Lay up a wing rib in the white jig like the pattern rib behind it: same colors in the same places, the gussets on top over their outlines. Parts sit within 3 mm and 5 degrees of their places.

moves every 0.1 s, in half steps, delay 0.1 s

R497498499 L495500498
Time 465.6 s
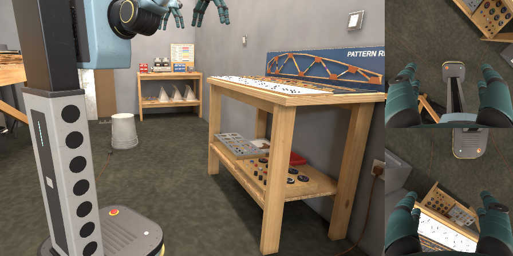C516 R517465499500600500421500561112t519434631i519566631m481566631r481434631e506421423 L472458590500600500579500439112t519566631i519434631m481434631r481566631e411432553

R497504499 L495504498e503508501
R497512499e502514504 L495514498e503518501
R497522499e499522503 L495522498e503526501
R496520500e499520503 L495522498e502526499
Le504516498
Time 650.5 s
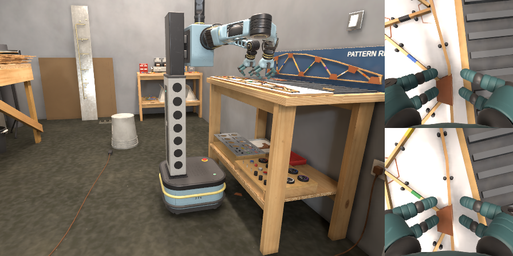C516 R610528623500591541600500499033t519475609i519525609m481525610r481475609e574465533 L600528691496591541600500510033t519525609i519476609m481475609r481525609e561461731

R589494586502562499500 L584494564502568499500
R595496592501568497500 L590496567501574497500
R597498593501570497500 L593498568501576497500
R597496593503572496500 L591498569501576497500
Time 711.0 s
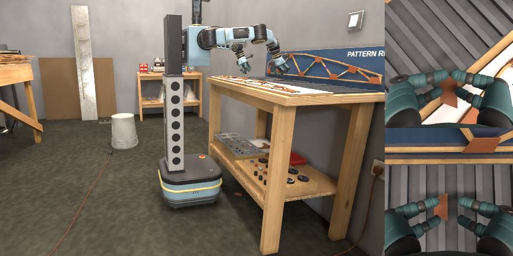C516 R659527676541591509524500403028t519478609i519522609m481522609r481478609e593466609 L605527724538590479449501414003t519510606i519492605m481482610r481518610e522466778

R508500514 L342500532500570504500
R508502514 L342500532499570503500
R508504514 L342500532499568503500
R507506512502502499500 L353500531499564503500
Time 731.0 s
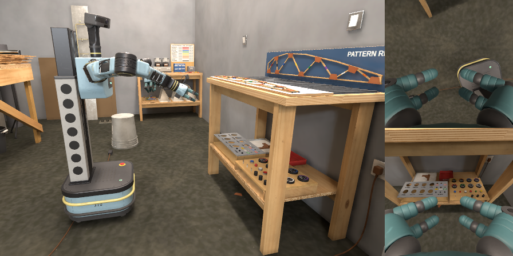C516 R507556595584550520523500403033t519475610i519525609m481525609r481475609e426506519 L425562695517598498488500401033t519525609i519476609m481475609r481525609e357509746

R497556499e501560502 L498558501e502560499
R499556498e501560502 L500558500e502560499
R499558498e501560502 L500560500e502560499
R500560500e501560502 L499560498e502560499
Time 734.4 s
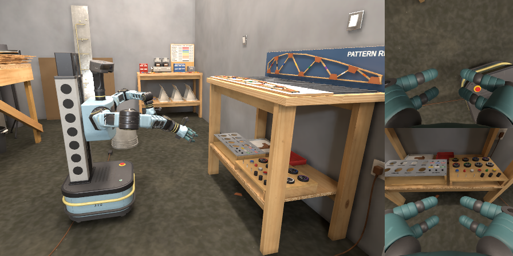C516 R507617595584550520523500403033t519475610i519525609m481525609r481475609e426570519 L425623695517598498488500401033t519525609i519476609m481475609r481525609e357573746

R498562501e503560501 L498562501e500558500
R498552501e501554502 L499552498e502552499
R497550499e500554500 L499552498e502552499
R499552498e500554500 L499554498e502556499
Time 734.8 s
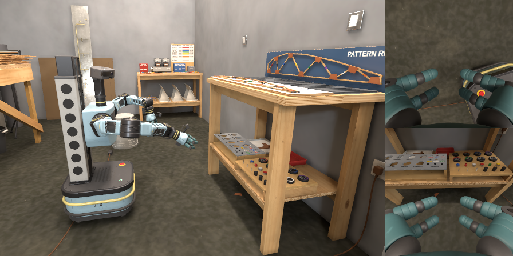C516 R507628595584550520523500403033t519475610i519525609m481525609r481475609e426580519 L425634695517598498488500401033t519525609i519476609m481475609r481525609e357583746

R499554498e500556500 L500556500e500558500
R500558500e501558502 L500558500e500558500
R500558500e501558502 L500556500e500558500
R500558500e501560502 L500556500e500560500
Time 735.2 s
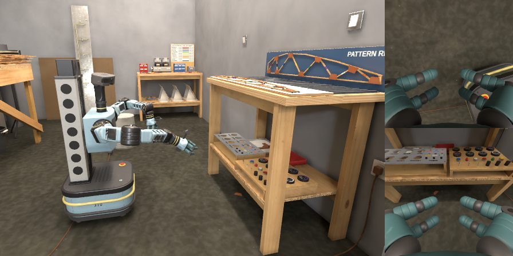C516 R507638595584550520523500403033t519475610i519525609m481525609r481475609e426589519 L425643695517598498488500401033t519525609i519476609m481475609r481525609e357592746

R500558500e500560500 L497558499e500560500
R498558501e500560500 L497560499e500560500
R497558499e500560500 L497560499e500560500
R497554499e500558500 L500556500e502558499
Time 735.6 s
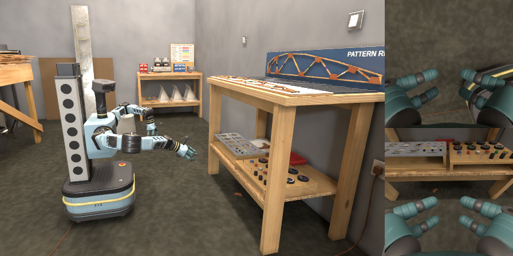C516 R507648595584550520523500403033t519475610i519525609m481525609r481475609e426599519 L425653695517598498488500401033t519525609i519476609m481475609r481525609e357602746

R499546498e499554498 L500546500e502556499
R500532500e500542500 L500534500e502544499
R500518500
hold
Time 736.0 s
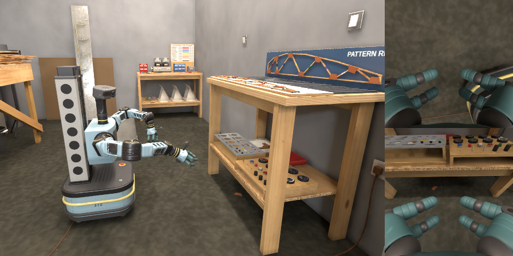C516 R506656595584550520523500403033t519475610i519525609m481525609r481475609e426608519 L425661695517598498488500401033t519525609i519476609m481475609r481525609e357611746

hold
hold
R497510499500502500500
R494520501499504503500
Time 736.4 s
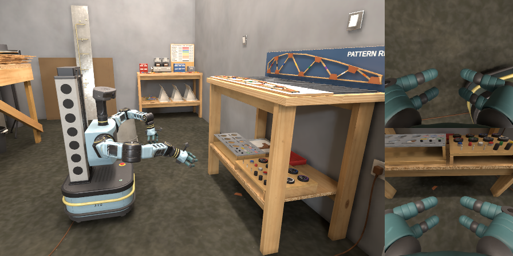C516 R507657595584550520523500403033t519475610i519525609m481525609r481475609e426609519 L425662695517598498488500401033t519525609i519476609m481475609r481525609e357612746

R488540499499508503500
R484558500498512505500
R479580500499516507500
R475596500498520510500
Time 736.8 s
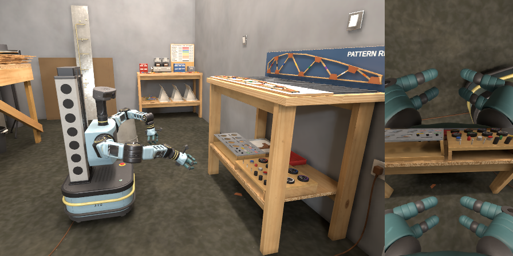C516 R505662595584551516519500402033t519475610i519525609m481525609r481475609e428611520 L425662695517598498488500401033t519525609i519476609m481475609r481525609e357612746

R472612499498522510500e532536544
R470624498499524512500 Le500500500
R466632500499526512500
R465636498499528512500
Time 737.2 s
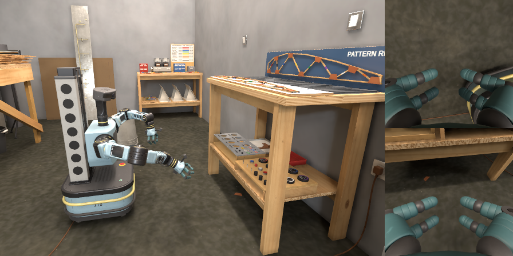C516 R501680595582556506507500400033t519475610i519525609m481525609r481475609e433616526 L425663695517598498488500401033t519525609i519476609m481475609r481525609e357613746

R461644498500528513500
R461644498500530513500
R461640498502528512500
R463634499502528512500
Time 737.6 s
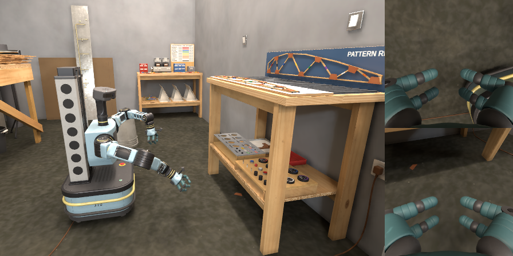C516 R495704594578562493491500400033t519475610i519525609m481525609r481475609e438627536 L425663695517598498488500401033t519525609i519476609m481475609r481525609e357612746

R465624498502526512500
R468614499502522512500
R472600499503520510500
R477584499502516508500
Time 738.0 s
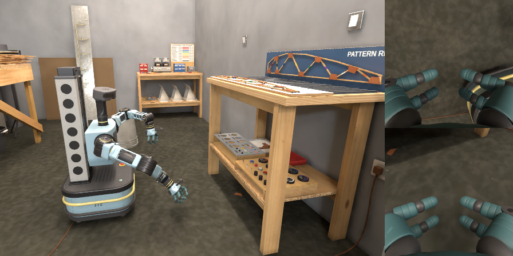C516 R489725594572567482475500403033t519475610i519525609m481525609r481475609e438640546 L425663695517598498488500401033t519525609i519476609m481475609r481525609e357612746

R481562499503512505500
R487542500502508504500
R491522500
hold
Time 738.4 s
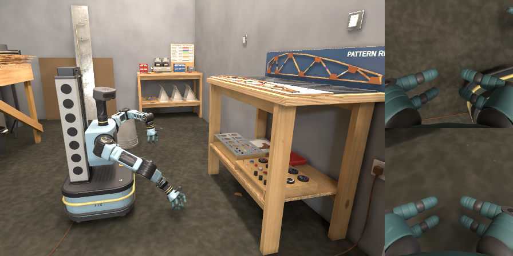C516 R486738594567570477467500405033t519475610i519525609m481525609r481475609e436648551 L425663695517598498488500401033t519525609i519476609m481475609r481525609e357612746

hold
R500500500
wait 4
R503498501
hold
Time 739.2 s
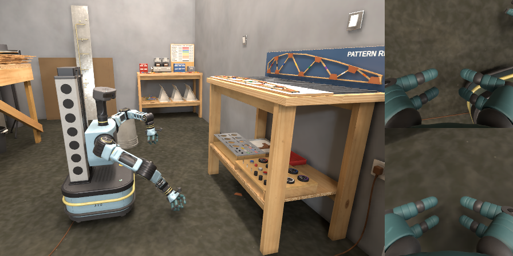C516 R485739594567571476467500406033t519475610i519525609m481525609r481475609e436648551 L425663695517598498488500401033t519525609i519476609m481475609r481525609e357612746

hold
hold
hold
B504502500
B512506500
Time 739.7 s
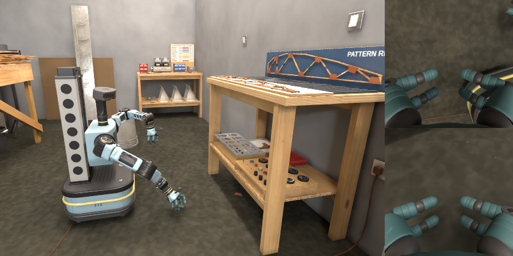C516 R486739594567571476467500406033t519475610i519525609m481525609r481475609e436648552 L425663695517598498488500401033t519525609i519476609m481475609r481525609e357612746

B521510500
B530514500
B537518500
B544522500
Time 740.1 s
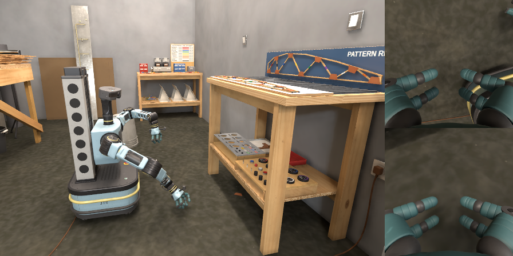C516 R495739601567571477467500406033t519475610i519525609m481525609r481475609e443648557 L434662702517598498488500401033t519525609i519476609m481475609r481525609e364612751

B550524500
B555526500
B559528501
B561530501
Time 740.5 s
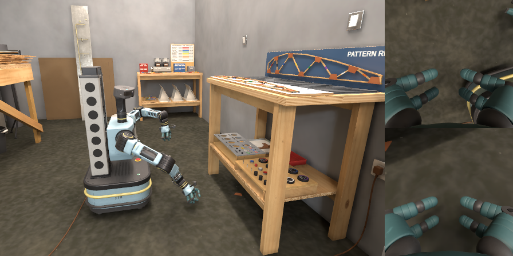C516 R513739616567571477467500406033t519475610i519525609m481525609r481475609e461648572 L453663718517598498488500401033t519525609i519476609m481475609r481525609e382612766

B563531500
B563531500
B562530500
B559529500
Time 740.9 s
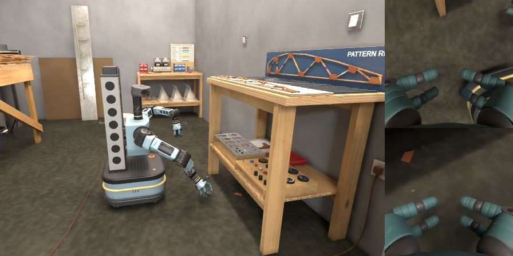C516 R537739636567571477467500406033t519475610i519525609m481525609r481475609e484648591 L476663737517598498489500401033t519525609i519476609m481475609r481525609e405612785

B556527500
B551525500
B545522500
B539519500
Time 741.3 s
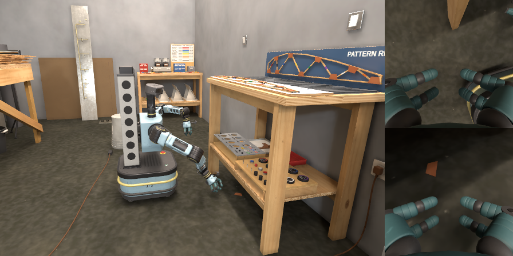C516 R557739652567571476467500406033t519475610i519525609m481525609r481475609e505648608 L496663754517598498489500401033t519525609i519476609m481475609r481525609e426612802

B532515500
B523511500
B514507500
hold
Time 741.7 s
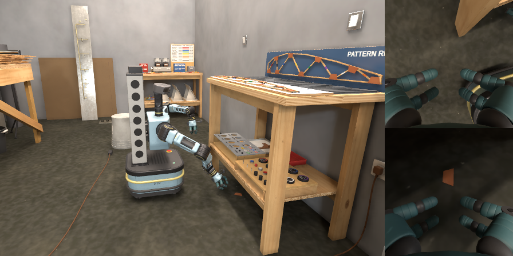C516 R567739661567571476467500406033t519475610i519525609m481525609r481475609e517648618 L506663762517598498489500401033t519525609i519476609m481475609r481525609e438612812

hold
hold
hold
hold
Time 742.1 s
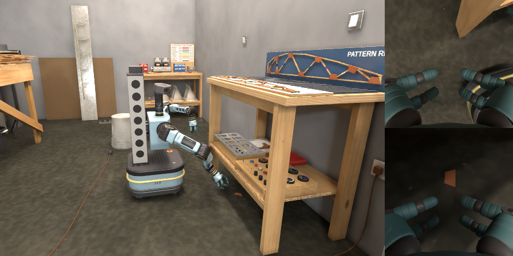C516 R568739661567571477467500406033t519475610i519525609m481525609r481475609e518648619 L507663763517598498489500401033t519525609i519476609m481475609r481525609e439612813

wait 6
R507502496t500501499i500498499m500498499r500502499
R517508493t500503498i500495498m500495498r500505498
R530512488500502500500t500501499i500498499m500498499r500502499
R541514483t500503499i500496499m500496499r500504499
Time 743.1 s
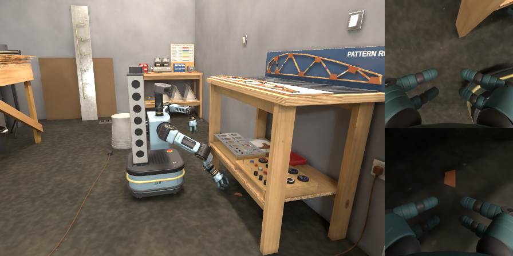C516 R569739661567571477467500406031t519476609i519523609m481524609r481477609e518649619 L507663763517598498489500401033t519525609i519476609m481475609r481525609e439612813

R552514479t500500501i500499500m500499500r500501500
R558514476500502500500t500502499i500497499m500497499r500504499
R558512476500504500500t500500501i500501501m500501501r500499501
R554510478
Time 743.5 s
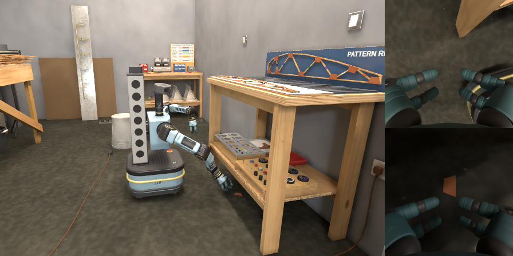C516 R577742657566571475466500406026t519478608i519521608m481521608r481479608e518650621 L507663763517598498489500401033t519525609i519476609m481475609r481525609e439612813

R542508482
R534504487
R519502492502500499500
hold
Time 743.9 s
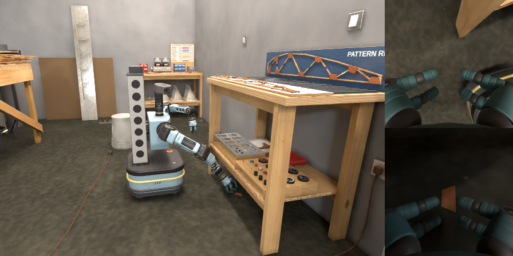C516 R585744654566571474464499407027t519478609i519521609m481522609r481478609e517651623 L507663763517598498489500401033t519525609i519476609m481475609r481525609e439612813

hold
hold
R500498500
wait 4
R510504497
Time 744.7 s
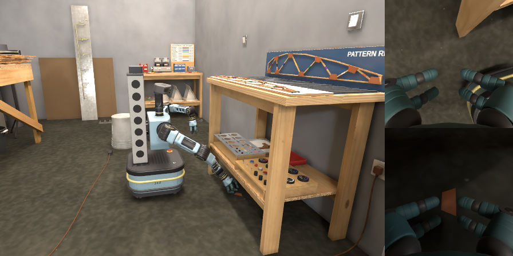C516 R586744654566571475464500407027t519478609i519521609m481522609r481478609e517651623 L507663763517598498489500401033t519525609i519476609m481475609r481525609e439612813

R517506493500502500500
R527510490
R529508487500504500500
R530508488
